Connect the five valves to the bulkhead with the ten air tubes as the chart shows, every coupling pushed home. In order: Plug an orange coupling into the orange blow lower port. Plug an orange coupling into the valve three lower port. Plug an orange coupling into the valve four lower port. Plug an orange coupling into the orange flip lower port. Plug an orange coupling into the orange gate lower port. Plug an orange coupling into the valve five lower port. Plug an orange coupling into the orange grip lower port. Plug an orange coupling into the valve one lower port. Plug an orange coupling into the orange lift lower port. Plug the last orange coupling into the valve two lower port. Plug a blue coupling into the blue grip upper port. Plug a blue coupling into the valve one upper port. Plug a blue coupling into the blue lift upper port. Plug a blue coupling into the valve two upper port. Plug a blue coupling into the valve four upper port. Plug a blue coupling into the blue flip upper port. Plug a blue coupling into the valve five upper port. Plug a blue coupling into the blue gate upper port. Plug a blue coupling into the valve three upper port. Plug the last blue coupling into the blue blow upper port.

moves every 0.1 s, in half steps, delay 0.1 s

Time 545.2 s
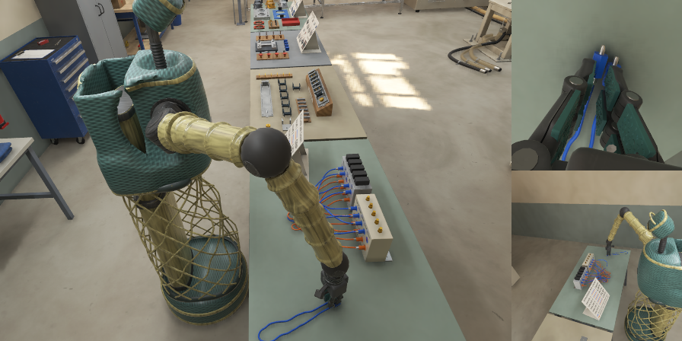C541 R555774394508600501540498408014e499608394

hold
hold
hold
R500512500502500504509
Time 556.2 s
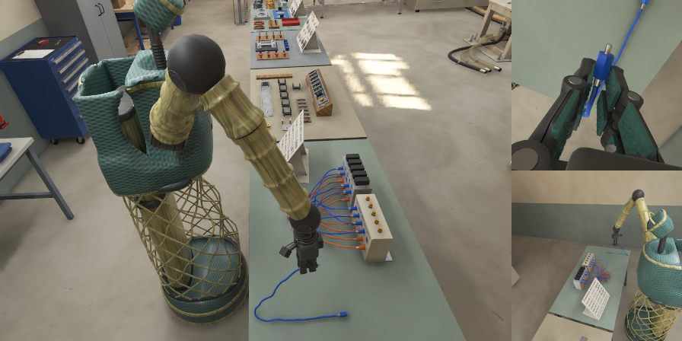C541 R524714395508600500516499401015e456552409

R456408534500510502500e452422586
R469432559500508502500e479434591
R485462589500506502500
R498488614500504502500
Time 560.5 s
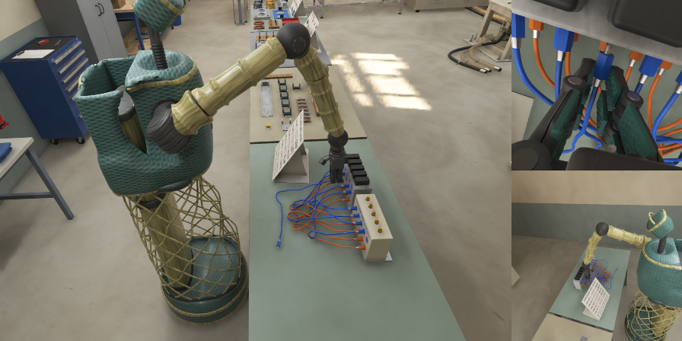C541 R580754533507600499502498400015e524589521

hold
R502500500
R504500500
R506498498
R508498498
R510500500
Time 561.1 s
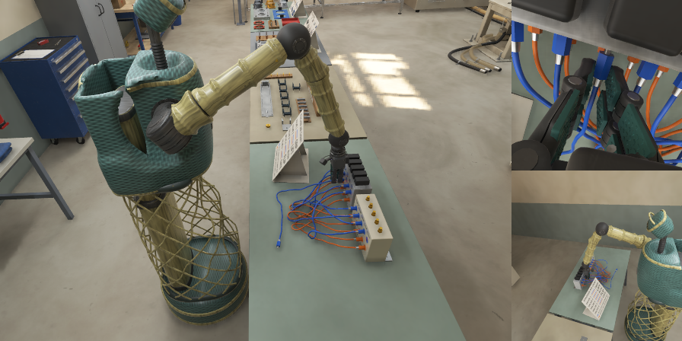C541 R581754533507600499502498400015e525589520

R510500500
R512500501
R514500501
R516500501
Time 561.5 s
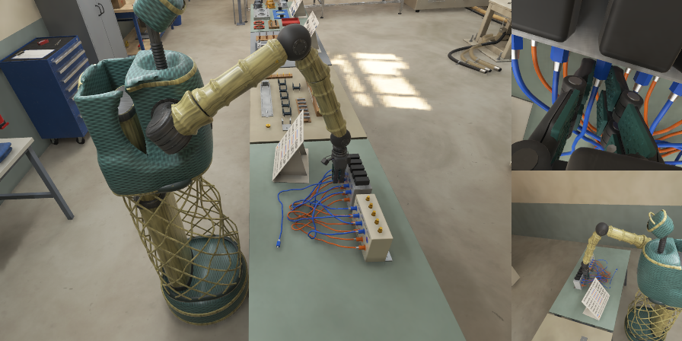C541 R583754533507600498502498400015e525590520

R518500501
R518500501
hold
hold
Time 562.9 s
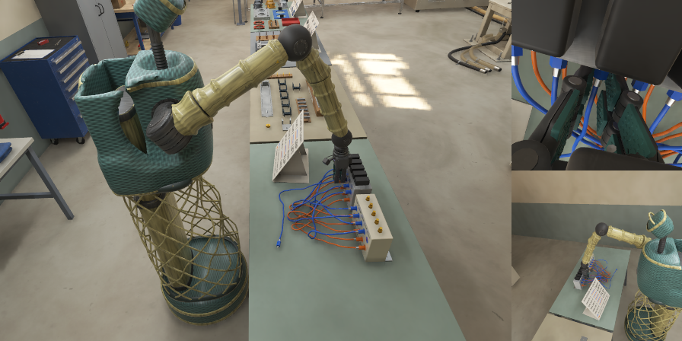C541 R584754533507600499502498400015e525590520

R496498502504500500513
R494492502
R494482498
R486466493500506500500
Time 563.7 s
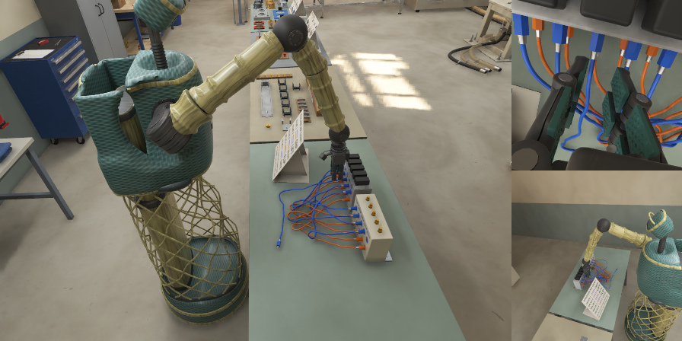C541 R577742528507600499487500401028e517576517

R428456422500562502500
R424474414500566502500
R422488410500564502500
R420502408500562502500
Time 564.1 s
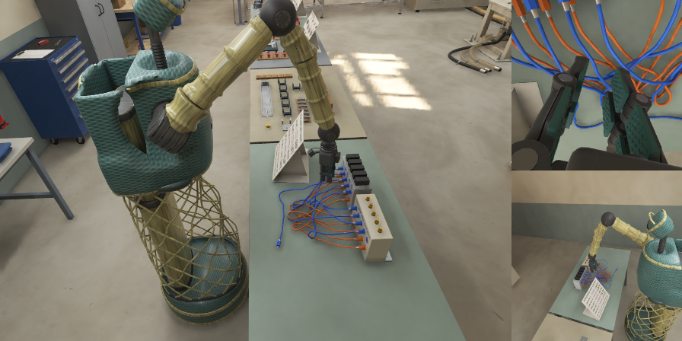C541 R561734510507600497444501417028e510565513

R421510406500560502500
R418514408500560502500
R416514410498560502500
R412514416498560502500
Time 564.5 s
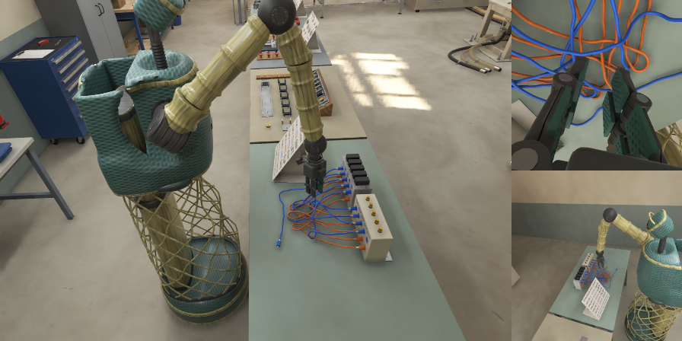C541 R544736490504600495413501451028e511563502

R406512425498560502500
R397512435498560502500
R395512445500560500500
R402512457500554500500
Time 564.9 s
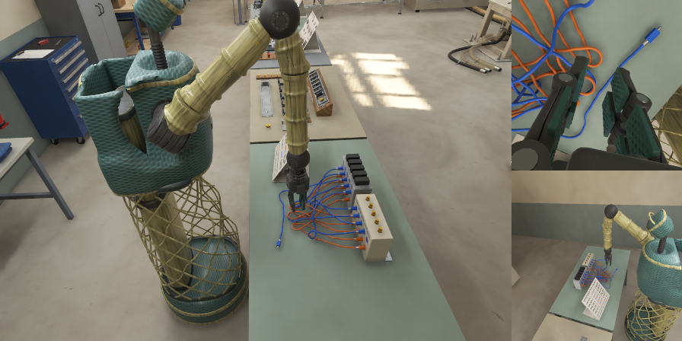C541 R523739474501600493400501494028e511562483

R415510468498544502500
R441508479498532502500
R465504488500520502500
R482502495500510502500
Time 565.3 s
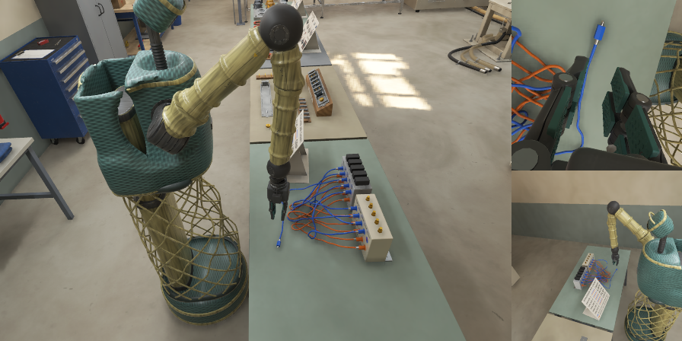C541 R507741468499600493403501524028e511564467

hold
hold
hold
hold
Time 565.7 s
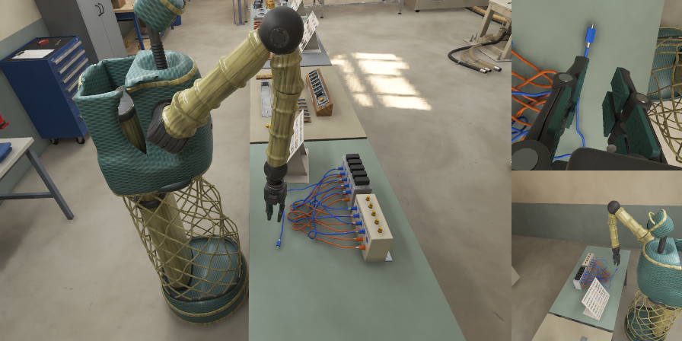C541 R506741467498600493404500527028e511564467

R502510498
R504526496
R508550494500496500500
R510570493
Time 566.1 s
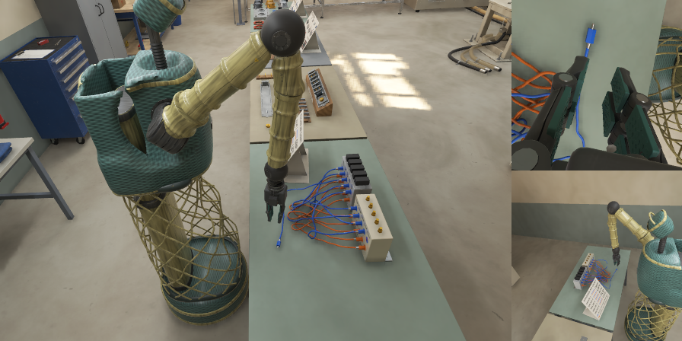C541 R507745467498600493404500526028e516570463

R512582493500496500500
R512584493500494498500
R510580495
R506574496500498498500
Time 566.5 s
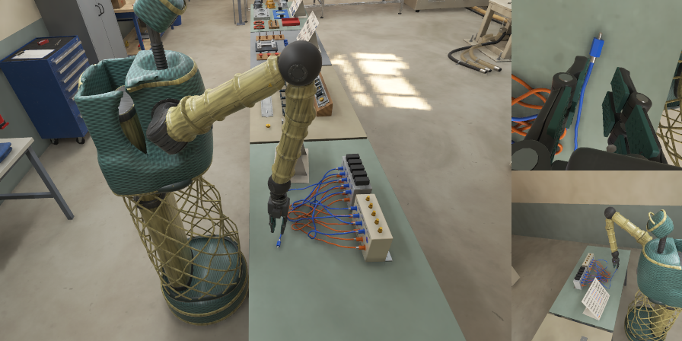C541 R509763465498600493403500523028e526590453

R502562496
R500550500
R500532500
R498516502
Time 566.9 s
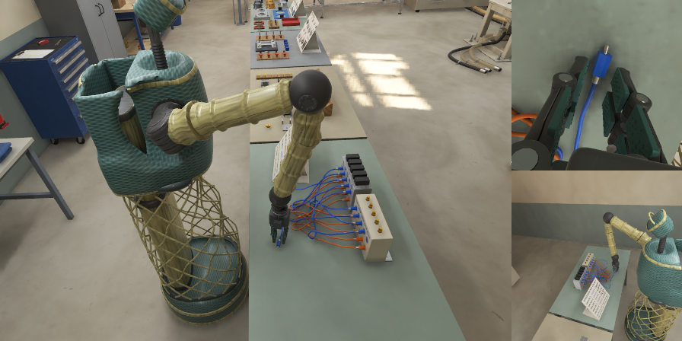C541 R510776465499600493402500522028e531602448

R498506502
hold
hold
R500502500500500500472
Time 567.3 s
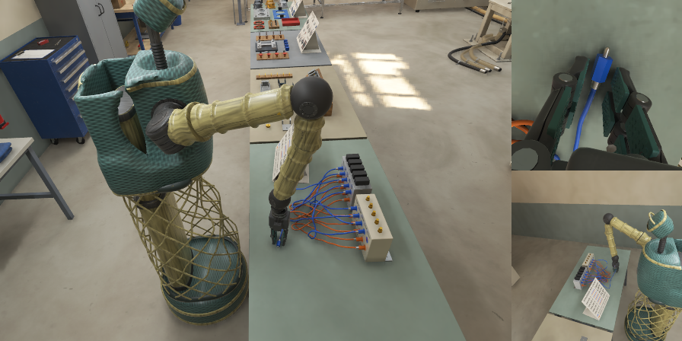C541 R510777465499600493402501522028e531603447

hold
hold
hold
hold
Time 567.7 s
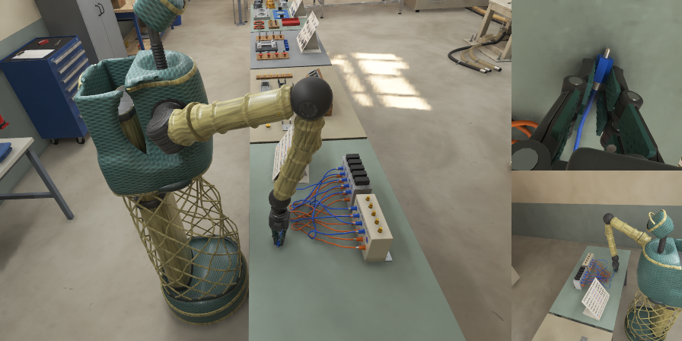C541 R510777465499600493402501522014e531603447

hold
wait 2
R500492502
R502480502500498500500
R506454500500494500500
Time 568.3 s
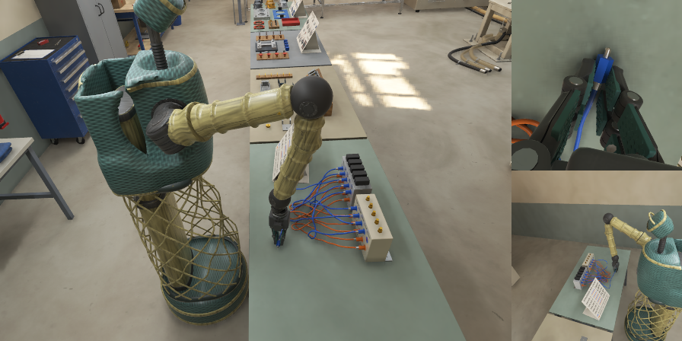C541 R510775465499600493402501521014e530601448

R510428500500490500500
R516400501500484500500
R520382501498478502500
R524370499498476502500
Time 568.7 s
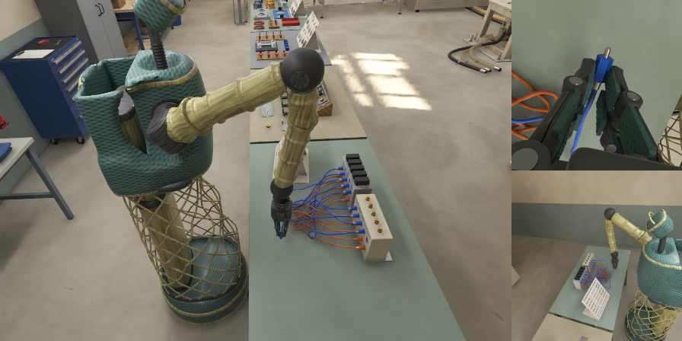C541 R514755464500600494400501510014e521578460

R526366499498474502500
R528364499500474500500
R528364497500474500500
R528364495500472502500
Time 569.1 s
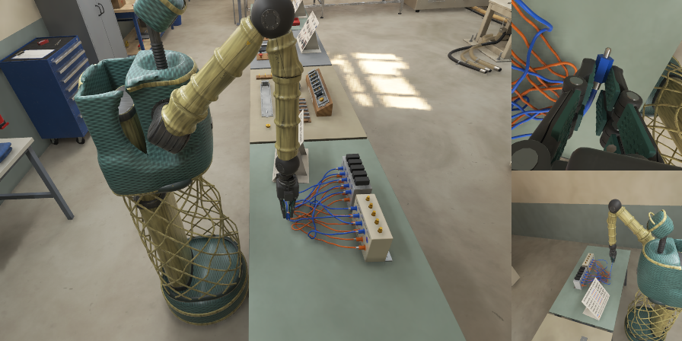C541 R519726464502600493400501491014e500551482

R528366497500472502500e384416580
R532372498500470500500e389430557
R536386492500466500500e406446537
R547422482500460502500e448470501
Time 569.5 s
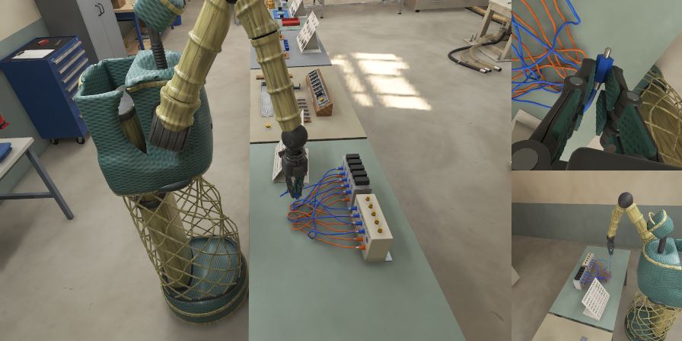C541 R525698463503600494405501468013e476535495

R563460473500450502500e488492461
R580504464500440500500e532514425
R590536456500432500500e559532403
R592550455500428498500e569546393
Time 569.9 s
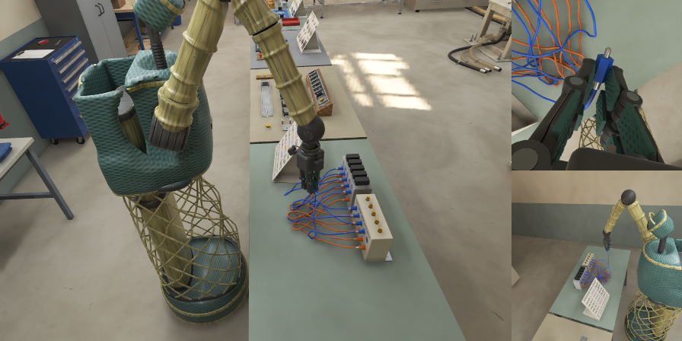C541 R541697456504600496427500431013e481537481

R592556457500428498500e567554391
R588564460498434496500
R584576466500440496500
R579592476500450498500
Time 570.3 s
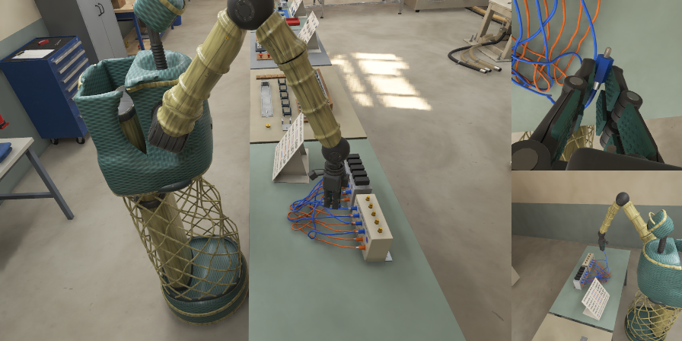C541 R561710447506600499469500405013e496551460

R573606484500460498500
R565614489498468498500
R556616493498474498500
R548610496500480498500
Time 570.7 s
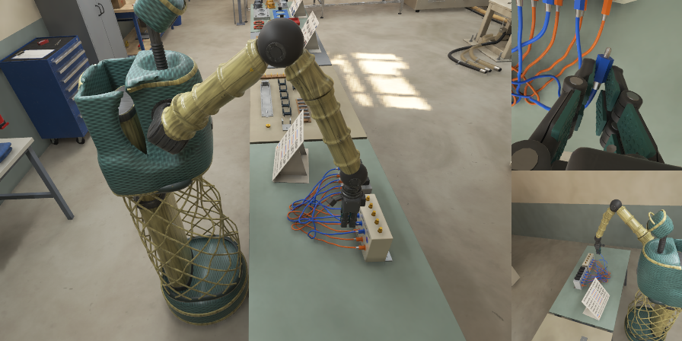C541 R575734445506600500494500400013e514572451

R536598498500486498500
R522576499500492496500
R512554501
R506532502
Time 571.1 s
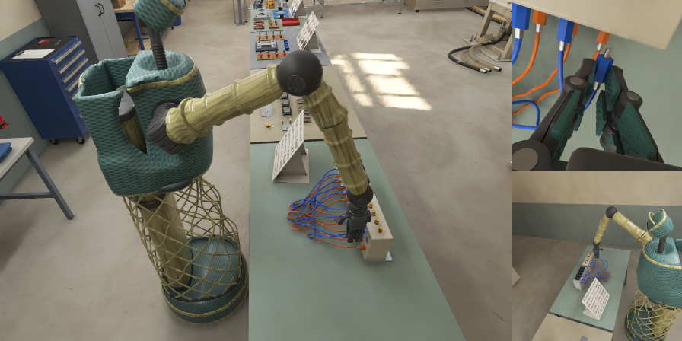C541 R581751444507600501501500400013e523587448

R502516504500500500500
hold
hold
R500500500
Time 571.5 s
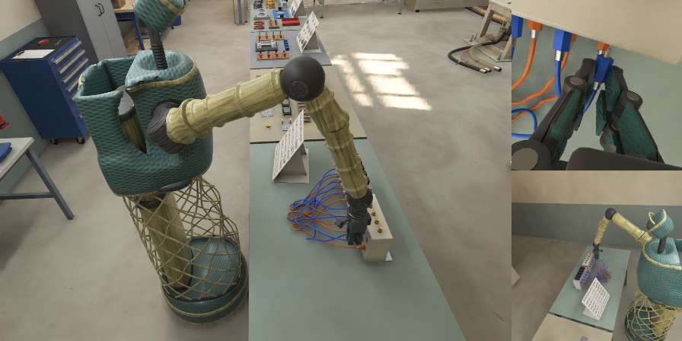C541 R582754444507600501501501400013e524589448

hold
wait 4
R504498500
R510498500
R512498503
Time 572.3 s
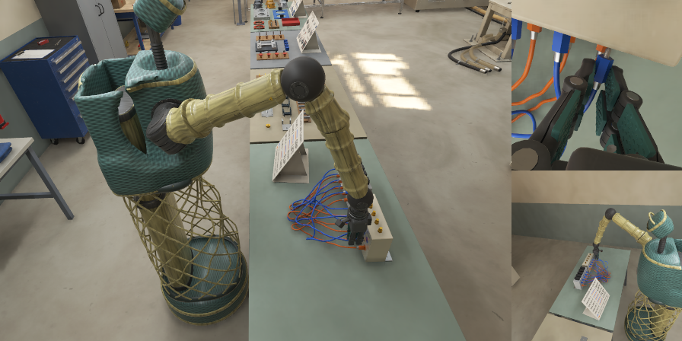C541 R583754444507600501501501400013e524589448

R510500502
R510500502
R510498500
R512498501
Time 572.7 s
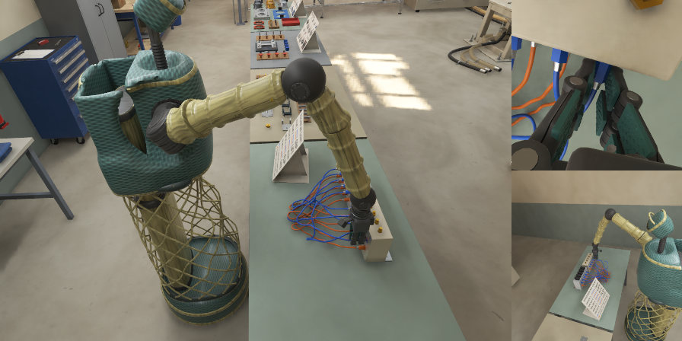C541 R585754444506600501502501400013e525590448

R514498501
R516498501
R518500501
hold
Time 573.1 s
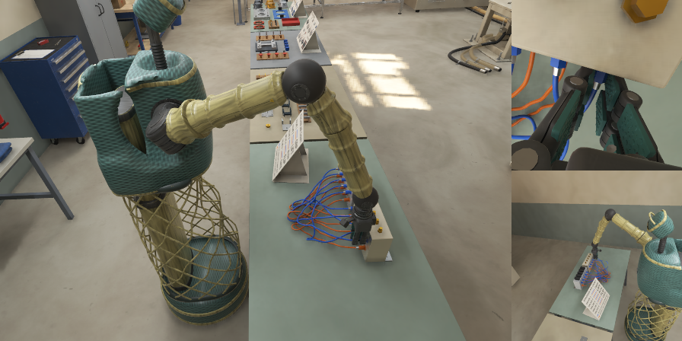C541 R586754444506600501501501400013e525591448

hold
R502500500
R496500500
hold
hold
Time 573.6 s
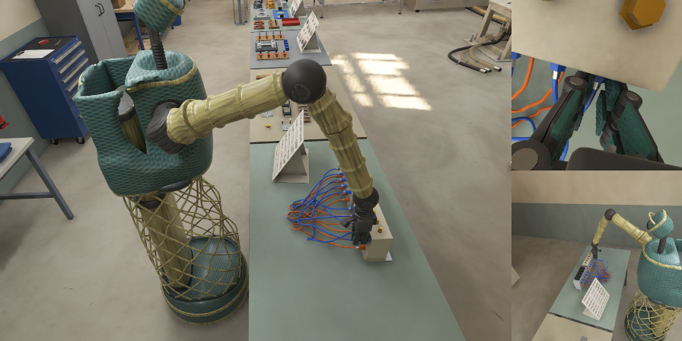C541 R587754444507600501502501400013e525591448

R496498502500498500515
hold
hold
hold
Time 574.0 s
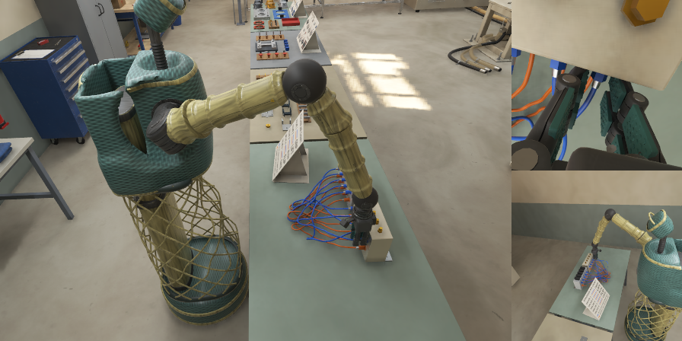C541 R586754444507600501502501400028e525591448

hold
R498492502
R496482502
R490460507500502500500
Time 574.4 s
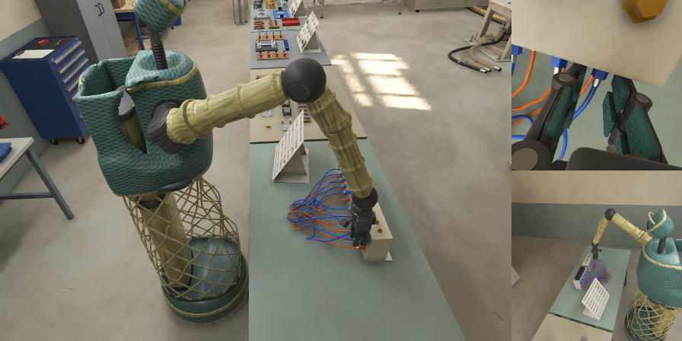C541 R586752444507600501502501400028e524589448

R485440517
R484420533500504500500
R484408549500506502500
R487400563500508504500
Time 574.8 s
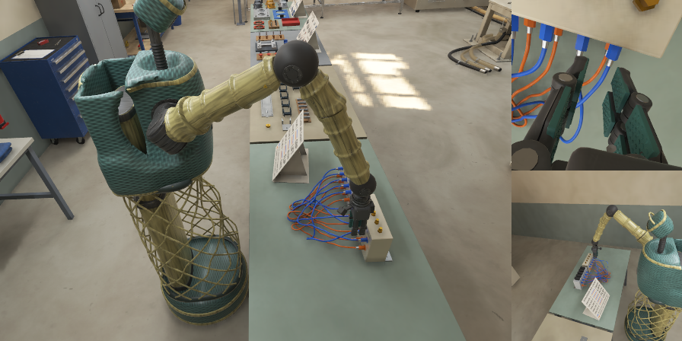C541 R582736451507600501499501400028e517575454

R492398574500508504500
R498396578500508504500
R500396578500506504500
R504396576500506504500
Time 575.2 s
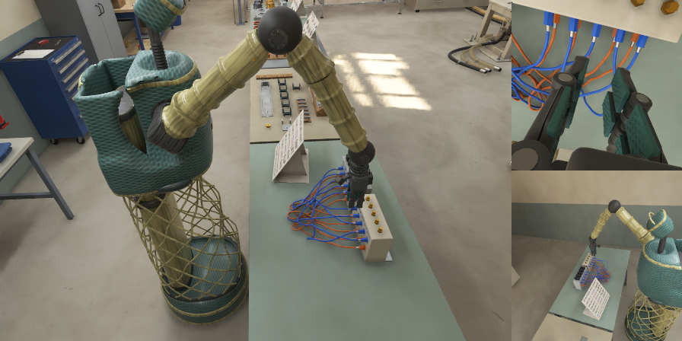C541 R581714467505600500494500400028e507559468

R508396575502506504500
R510394575502506504500
R510394573502506504500
R510392575502508504500
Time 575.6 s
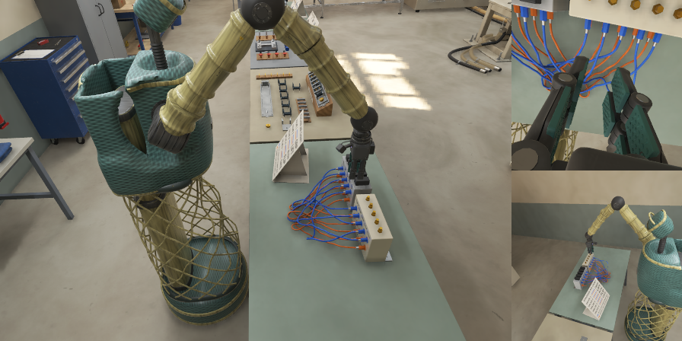C541 R583691482503600500489500401028e497548479

R511396571500508504500
R511404565500508504500e462472536
R509418555502508504500e471478525
R506444536502506502500e479486519
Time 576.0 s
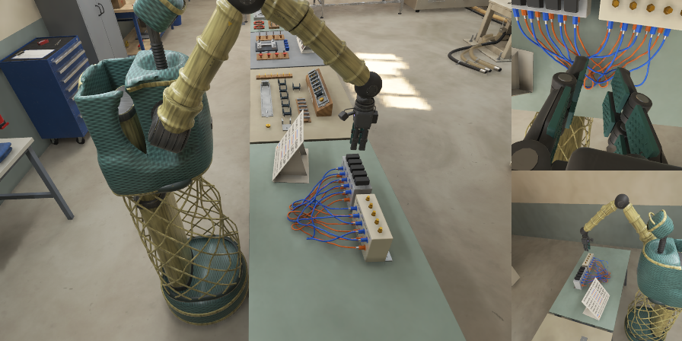C541 R585670496501600500483500402028e488542488

R503466522
R503484512
hold
hold
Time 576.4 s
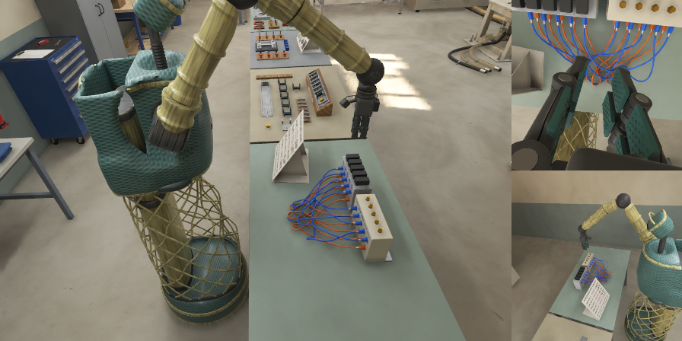C541 R585666499501600500481500402028e486541490

hold
R498500500
Re503500470
Re505502442
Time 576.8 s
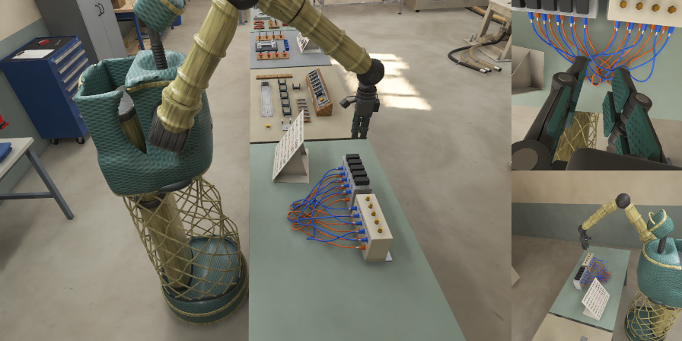C541 R585666499500600500481500402028e486541487

Re507506430
Re508510428
Re510512428
Re509516430
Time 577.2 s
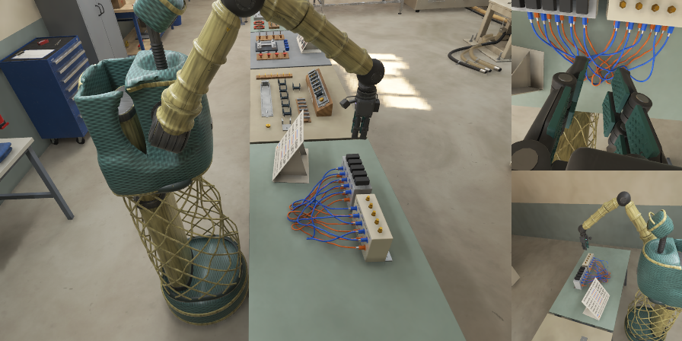C541 R585666499500600500482500402028e488542472

Re511518430
Re511522430
Re513526431
Re513530431
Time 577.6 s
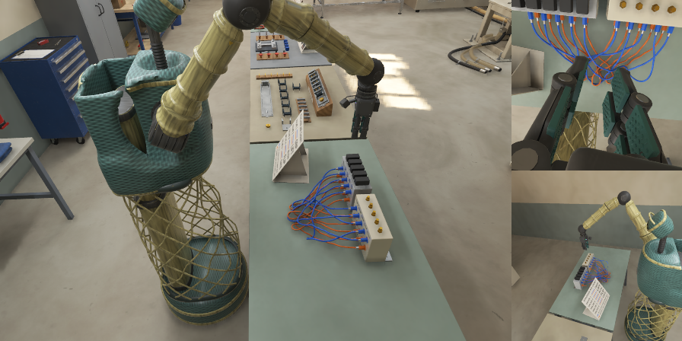C541 R585666499501600500482500402028e490547457

R500500502e513532431
Re515534433
Re515538435
Re515542437
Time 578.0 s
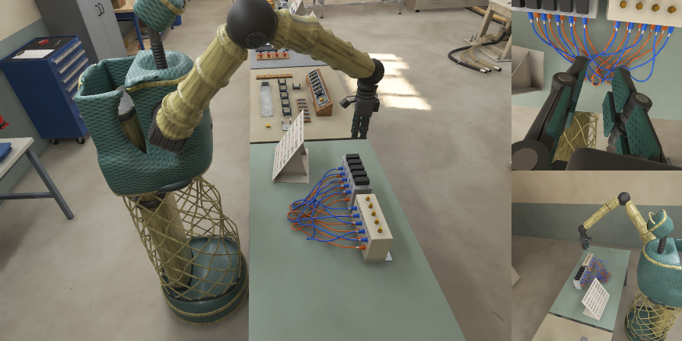C541 R585666499501600500482500402028e493554443

R498502500500502502500e515546437
Re517548439
Re517550441
R498502504500500500540e514546451
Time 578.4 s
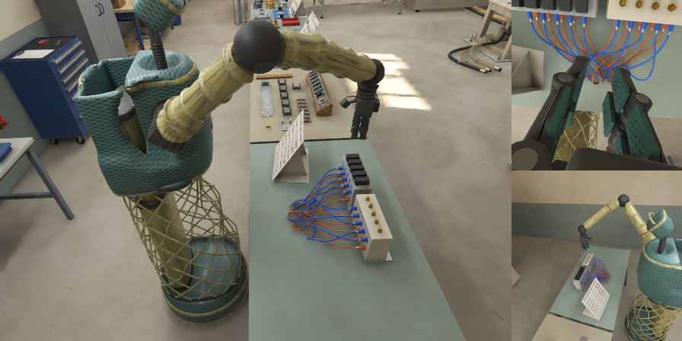C541 R585666499500600500481500402028e497564430

R491506512500500500540e509526476
R481514527500500500540
R467524552500498500500
R454534572
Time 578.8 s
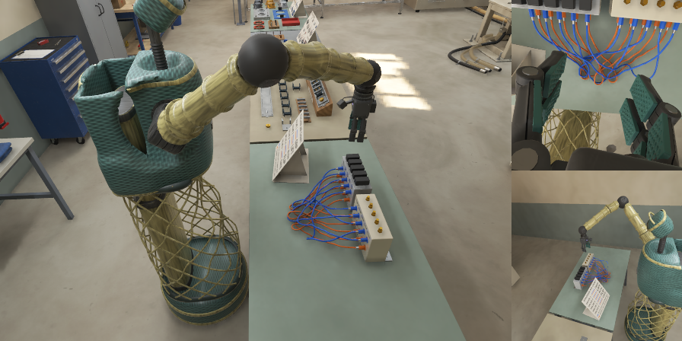C541 R581669505500600500481500402070e499567429

R444544585e516488543
R437550593e520490549
R435550593e521490557
R433550595502498500500e521488565
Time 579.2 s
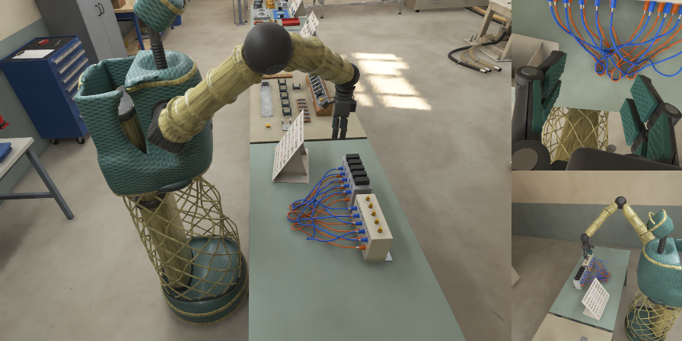C541 R568680524500600500482500402070e503564441

R433550597e522490573
R433550595e524494577
R433552593502498500500e524496583
R433554593e522498589
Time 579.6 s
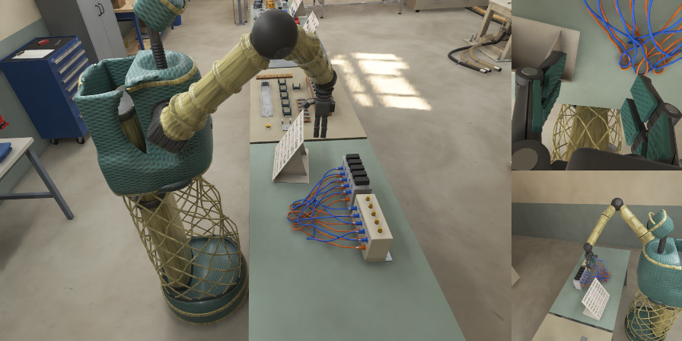C541 R554691544500600500483500401070e508562459

R431552593500498500500e519500595
R431552593500498500500e519504601
R433554595502496500500e517508605
R435556595e515512609
